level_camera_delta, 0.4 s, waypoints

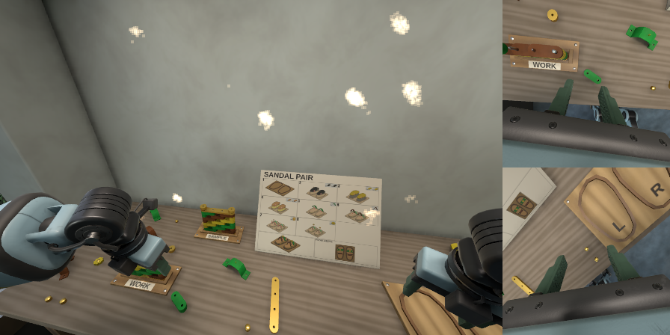R 348 368 176, 17 96 20, 76 1 -65, 66. L -229 390 264, 6 97 24, 95 1 -30, 42. Base. Camera 548, 0 43 90, 100 0 0

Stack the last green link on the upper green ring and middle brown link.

R500500500 L519527495501423501500 B500500500
